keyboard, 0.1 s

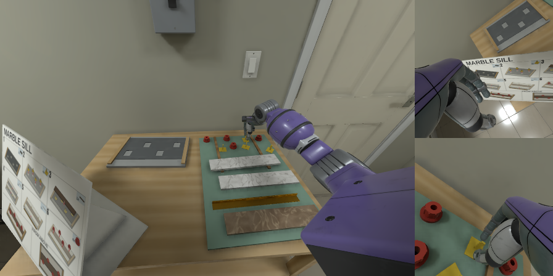R 205 428 603, 0 100 1, -6 -1 100, 9, tips 15 30 124, 15 64 125, 6 44 74, -10 40 66. L -497 43 135, 3 91 -42, 7 -42 -90, 30, tips 15 -24 125, 23 -69 125, 6 -69 125, -10 -40 66. Base. Head -33 36. Camera 467, 0 59 81, 100 0 0

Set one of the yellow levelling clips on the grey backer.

R> x8 L> x1
